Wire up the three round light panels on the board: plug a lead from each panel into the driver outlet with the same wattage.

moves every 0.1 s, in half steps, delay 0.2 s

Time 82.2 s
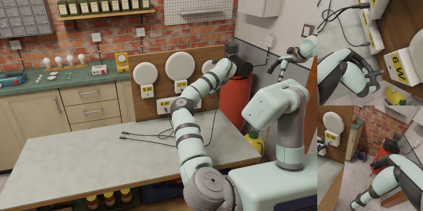C530 R621604478462593500500500600081t513490603i518589604m503590605e693598417 L564632507538554575569429517002t515474591i516455593m506462552e517611426

L495496504i502510493m500500501
Li502509494
L497498497
hold
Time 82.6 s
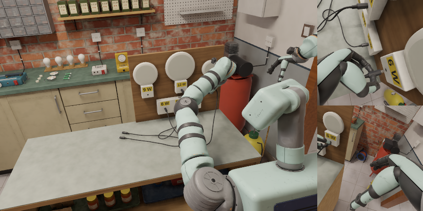C530 R621604478462593500500500600081t513490603i518589604m503590605e693598417 L564633509536555575568430519002t515474591i516455593m506462553e520611426

hold
hold
L499496498502500499500
L499496503
L497498503502500499500
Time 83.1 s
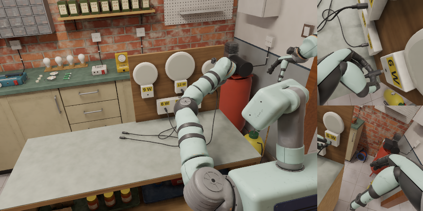C530 R621604478462593500500500600081t513490603i518589604m503590605e693598417 L564633509536555576568430519002t515474591i516455592m506462553e520611426

L497498503
L497496503
L496496506
L496498508i502510494
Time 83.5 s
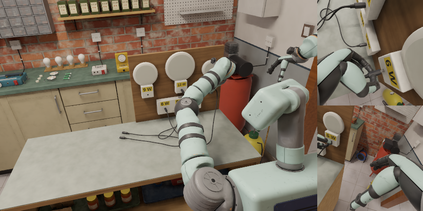C530 R621604478462593500500500600081t513490603i518589604m503590605e693598417 L564633511536554576568429518002t515474590i516455592m506462553e521612426

L495498508t502489494i503512492
L495498510t502487494i503514491
L496498512t503485493i504515490
L494498513t503484492i504517488
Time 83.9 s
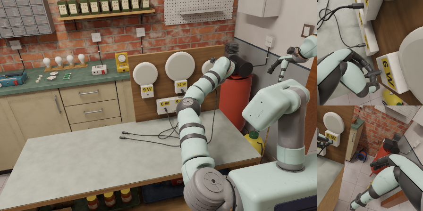C530 R621604477462593500500500600081t513490603i518589604m503590605e693598417 L563633512536554576568429518002t514474590i516455592m506462553e522612426

L495498510t503482490i504518486
Lt504482491
hold
hold
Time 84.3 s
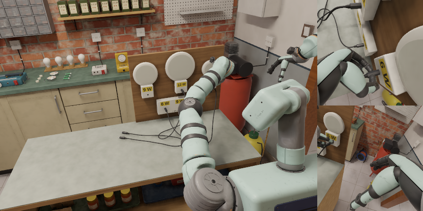C530 R621604477462593500500500600081t513490603i518589604m503590605e693598417 L563633513536554576568429518002t514473590i516455592m506462553e524612427

L498498501
L498498494
hold
hold
hold
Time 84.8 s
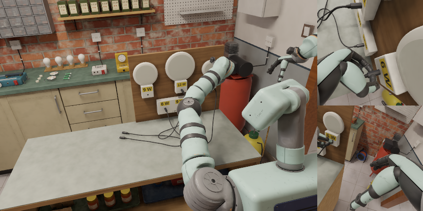C530 R621604478462593500500500600081t513490603i518589604m503590605e693598417 L563633513536554576568429518002t515473590i516455592m506462553e522612426

Lt502491496i502510494
Lt499500500i500501500
Lt500501500i500499500
Lt500502500i500498500
Lt500503499i500498499
L499498496t500503500i500498500
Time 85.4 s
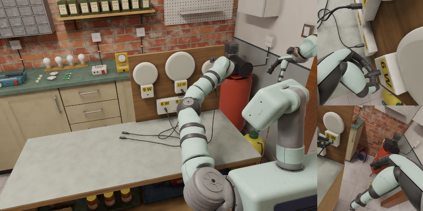C530 R621604478462593500500500600081t513490603i518589604m503590605e693598417 L563633513536554576568429518004t514475590i515453593m506462553e522612426

Lt500508500i499488499m500501503
Lt500505500i499490499m500500505
Lt500502500i499493499m500500505
Lt500497500m500500505
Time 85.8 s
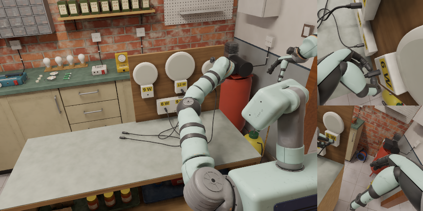C530 R621604478462593500500500600081t513490603i518589604m503590605e693598417 L563633513536554576568429518015t514481590i515444592m506463555e522612426

L497494492m499501504
L493490488m499501504
L490484480
L489480470501502502500
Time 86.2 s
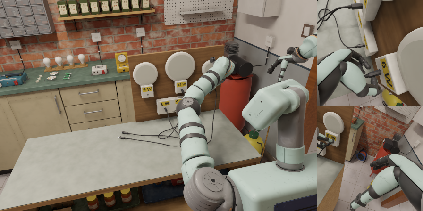C530 R621604478462593500500500600081t513490603i518589604m503590605e693598417 L563632512536554576568429518013t514479590i514443591m505463561e521611426

L493476453500508506500
L500470430500520513500
L506468412500528517500
L510470407501530519500
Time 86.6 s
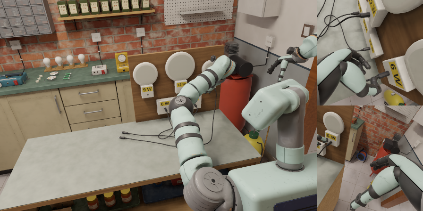C530 R621604478462593500500500600081t513490603i518589604m503590605e693598417 L562627502539555574573433512013t514479590i514443591m505464562e512607423

L510468405499534520500
L504468407499536522500
L488470415500538523500
L464470430499540526500e444484463
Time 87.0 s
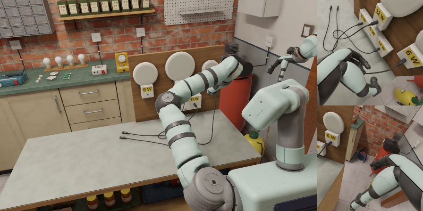C530 R621604478462593500500500600081t513490603i518589604m503590605e693598417 L564621481547561564583445492013t514479590i514443591m505464562e501599417

L439472446499542526500
L422474461499542526500
L412474469500542528500
L412474469502542527500
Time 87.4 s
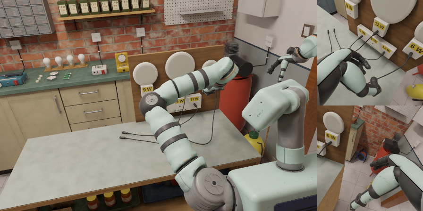C530 R621604478462593500500500600081t513490603i518589604m503590605e693598417 L552616469552570549585462464013t514479590i514443591m505464562e486596406

L412474471502542527500
L412476471501540525500
L412476471501540525500
L412476471502542527500
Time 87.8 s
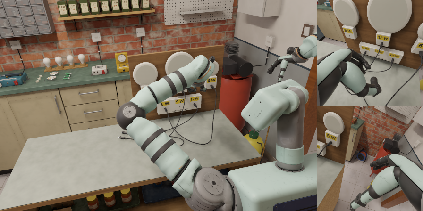C530 R621604478462593500500500600081t513490603i518589604m503590605e693598417 L532611462550580534575479438013t514478590i514443591m505464562e471597391

L415476472502542527500
L415476472502540527500
L424478473501536525500
L438482476501530521500
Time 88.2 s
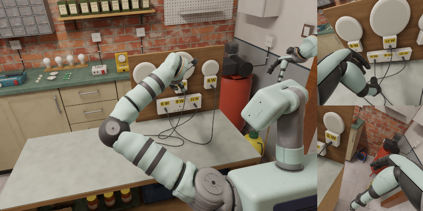C530 R621604478462593500500500600081t513490603i518589604m503590605e693598417 L512607456541589521554494416013t514478590i514443591m505464562e462600377

L458488484500520513500
L483492494500510506500
hold
hold
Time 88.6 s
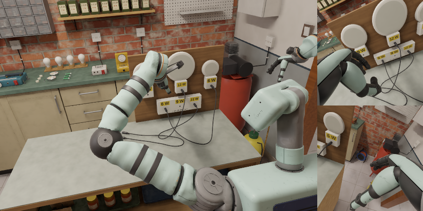C530 R621604477462593500500500600081t513490603i518589604m503590605e693598417 L502604452535592515540500408013t514478590i514443591m505464562e459602371

hold
B500502500
B499508500
B497517500
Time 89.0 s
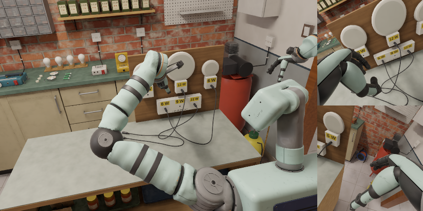C530 R621604478462593500500500600081t513490603i518589604m503590605e693598417 L503604453535593515540500408013t514478590i514443591m505464562e459602371

B496527499
B494535499
B493543500
L496498495 B492550500
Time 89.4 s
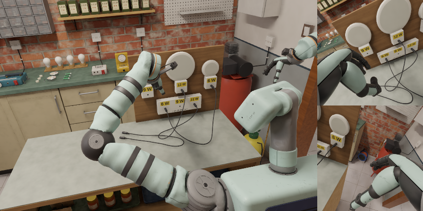C530 R611604474462593500500500600081t513490603i518589604m503590605e682598413 L493604449534593515540500408013t514478590i514443591m505464562e449602367

B491555499
B490560499
B490564499
B490566499
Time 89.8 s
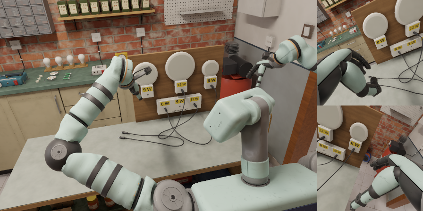C530 R588604465462593500500500600081t513490603i518589604m503590605e660598403 L470604440534593515540500408013t514478590i514443591m505464562e426602359

B489566499
B489566499
B490565500
B490561500
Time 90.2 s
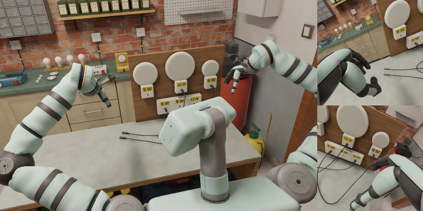C530 R560604454462593500501500600081t513490603i518589604m503590605e632598392 L442604430535593515540500408013t514478590i514443591m505464562e398602349

B491557499
B492552499
B493545499
B494538500
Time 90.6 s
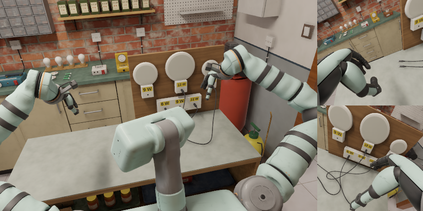C530 R535604444463593500501500600081t513490603i518589604m503590605e608598383 L417605420535592515539500408013t514478590i514443591m505464562e374602340

B495530500
B496521500
B498512500
hold
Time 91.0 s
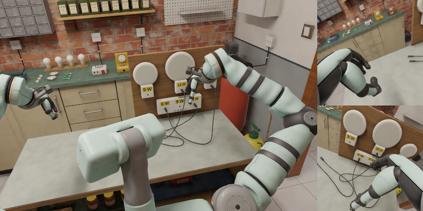C530 R522604439463593500501500600081t513490603i518589604m503590605e595598378 L404605415535592515539500408013t514478590i514443591m505464562e361602335

hold
hold
hold
hold
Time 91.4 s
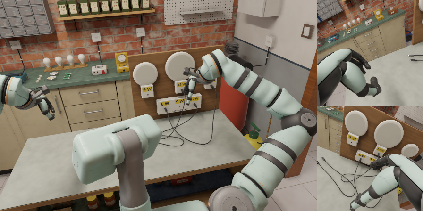C530 R522604440462593500501500600081t513490603i518589604m503590605e594598378 L404604416535593515539500408013t514478590i514443591m505464562e360602335

hold
hold
hold
hold
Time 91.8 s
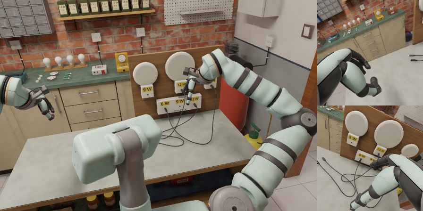C530 R522604439462593500501500600081t513490603i518589604m503590605e594598378 L403604415535593515539500408013t514478590i514443591m505464562e360602334

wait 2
Ri499500500m500489500
Ri497500500m500467492
Ri496500500m501452473
Ri496500500m502460461
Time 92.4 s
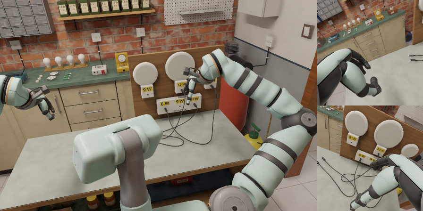C530 R522604439462593500501500600081t513490603i517589604m503584605e594598378 L404604415535593515539500408013t514478590i514443591m505464562e360602334

Rm502479466
Rm501494481
hold
hold
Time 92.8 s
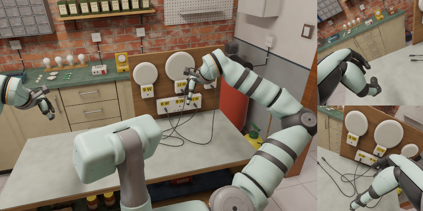C530 R522604439462593500501500600061t513490603i513588604m505537567e594598378 L404604415535593515539500408013t514478590i514443591m505464562e360602335

R483510506501502504500t500504501i500495501m500500499
R464526518501506508500t500508500i500490497
R448540528502508510500t500511496i500488492
R438546534502508512500t500513490i500491489
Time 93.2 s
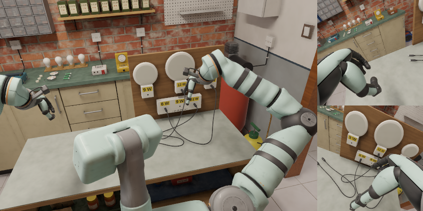C530 R519606441460592501502500600056t513491604i513584605m505537563e592598380 L404604415535593515539500408013t514478590i514443591m505464562e360602334

R434550535502508512500t500512487i500491488
R435550532503510514500t500511490i500490493
R435550532504510516500t501511494i501490496
R434552535503510514500t501511498i501491499
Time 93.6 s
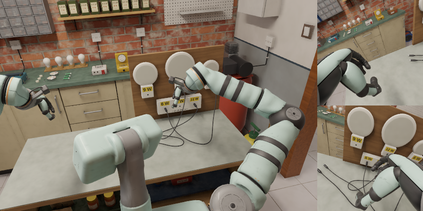C530 R505617449453588505509499600033t513507594i513569594m505537563e586600388 L404604416535593515539500408013t514478590i514443591m505464562e360602335

R434552535503510514500t501505499i501495500
R434550535503510514500t500502500i501495500
R434550535503510514500
R434550535505510513500i500498500
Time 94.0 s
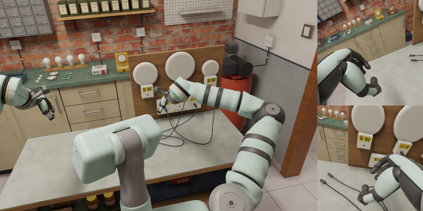C530 R490629457445583510516499599018t514518590i514560592m505537563e576604398 L404604415535593515539500408013t514478590i514443591m505464562e360602334

R434552535504510516500t500503500
R434552535504510516500t501504500
R436550534505510513500t500501499i500498499
R438548534505508513500t500504498i501495498m500500498
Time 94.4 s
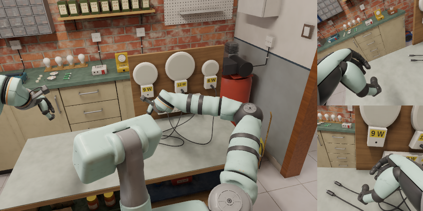C530 R475641466438577515523500597016t514519591i514557592m505537562e564611407 L403604415535593515539500408013t514478590i514443591m505464562e360602334

R446542528502508512500t500500499i500499500m500499500e443534523
R459532522502508510500t500503500i500498500m500500499
R479514512t500500501i499503501m500500501
hold
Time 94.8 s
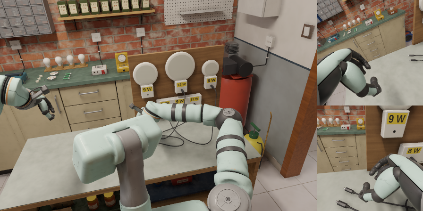C530 R462651473432571520529501596011t514522589i515555591m505536562e552617412 L403605415535593515539500408013t514478590i514443591m505464562e360602334

hold
hold
hold
hold
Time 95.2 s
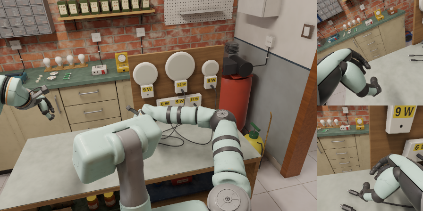C530 R460652474431570521530500595012t514522590i514557591m505536562e551618413 L403604415535593515539500408013t514478590i514443591m505464562e360602334

R481506505
R459516511502500499500
R449532512
R452546514503502501500
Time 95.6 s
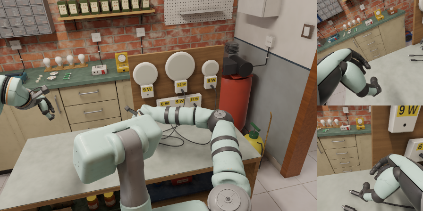C530 R455654476432570522530500595013t514522590i514557591m505536562e546620414 L404604415535593515539500408013t514478590i514443591m505464562e360602334

R469558507
R490564502
R502552499
R503538497
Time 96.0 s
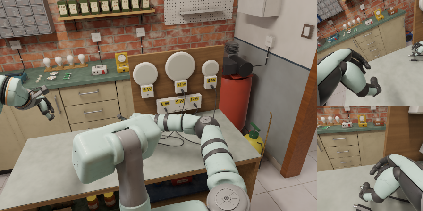C530 R448667479432570523531499595013t514522590i514557591m505536562e538628415 L403605415535593515539500408013t514478590i514443591m505464562e360602334

R503526497
R501514497
hold
R501502497
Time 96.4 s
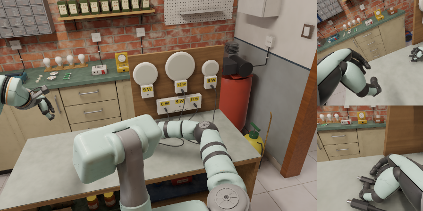C530 R448674478432569523531499595012t514522590i514557591m505536562e538632416 L403604415535593515539500408013t514478590i514443591m505464562e360602334

hold
hold
Rt500502501i500498501
Rt500504501i501496501
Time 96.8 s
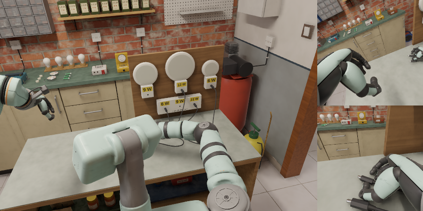C530 R448674478432569523531499595012t515522590i514557591m505536562e538632416 L403604415535593515539500408013t514478590i514443591m505464562e360602334

hold
Rt499504500i500495500
Ri500495500
Ri500495500
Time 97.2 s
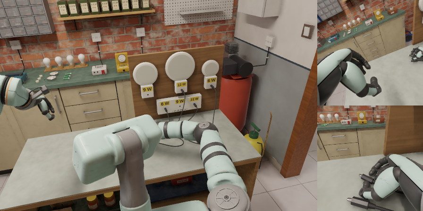C530 R448674478432569523531499595007t516525591i515554592m505536562e538632416 L403604415535593515539500408013t514478590i514443591m505464562e360602335

Rt499497500i501495500
Ri501495500
Rt499501499i500498499
Rt499507497i500496497m500500498
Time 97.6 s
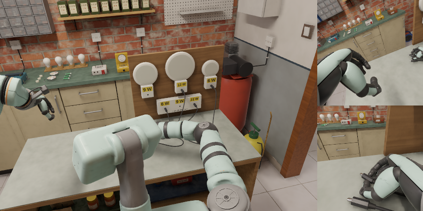C530 R448674479432569523531499595005t516525590i516548592m505537562e538632416 L403605415535593515539500408013t514478590i514443591m505464562e360602335

Rt500512495i501492495m500500497
Rt501512495i502491495
Rt501512495i502490495m500500497
hold
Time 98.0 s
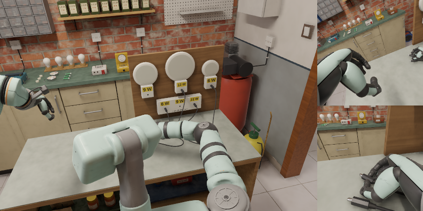C530 R448674478432569523531499595003t516527590i516547591m505537560e538632416 L403604415535593515539500408013t514478590i514443591m505464562e360602334

Rm500500497
Ri500490494
hold
R502498499t501514493i501488492m500500498
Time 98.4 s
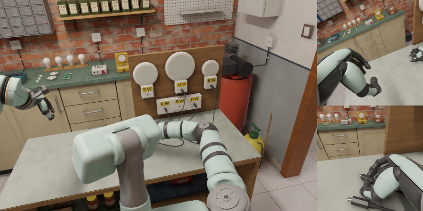C530 R448674478432569523531499595004t516527590i518547591m505538558e538632416 L403604415535593515539500408013t514478590i514443591m505464562e360602334

R502492499t501517491i502486490m500500498
R501482497t501518491i502485490m500500498
R503464497498502501500t501516493i503486491m500500498
R503448497497504503500t501511496i502489494m500500498
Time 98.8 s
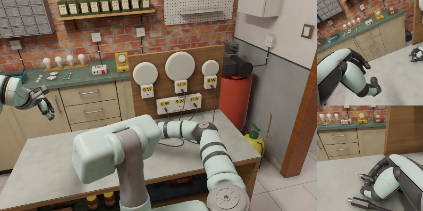C530 R448673478432569523531499595002t515528589i515547591m505538556e538631416 L403605415535593515539500408013t514478590i514443591m505464562e360602335

R506428498492510507500t501507497i501492495m500500498
R514416497487518511500m500500498
R528422496482528515500t502507497
R545436496477534519500t502508497i502491495
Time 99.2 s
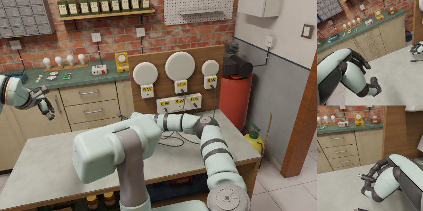C530 R449658478430567525539507592002t514528590i515547592m505538553e539623415 L403604415535593515539500408013t514478590i514443591m505464562e360602334

R554446495475536520500t502510495i502489493
R558456496475538520500t502512494i503488492
R560460495475538520500t502514493i502486490
R558460496475538520500t503515492i502485489
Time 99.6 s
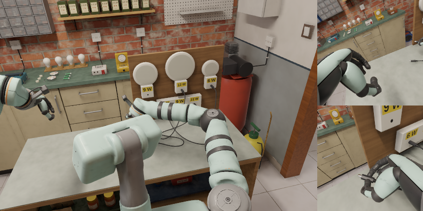C530 R460646478428561533559530575002t515528590i517547592m505538552e544616413 L403604415535593515539500408013t514478590i514443591m505464562e360602334

R558458496473538520500t503517491i503484488
R560458495473538520500i504484488
R559458497475536520500
R556462501475536520500
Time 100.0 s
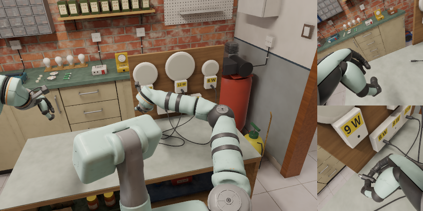C530 R472638477429557542570552548002t515529590i516547592m505538552e550611411 L403604415535593515539500408013t514478590i514443591m505464562e360602334

R543472518477534517500
R528480536482530515500t503515492i503485489
R510494543489520510500t504516492i504484489
R497502537493510505500t504517491i504483488
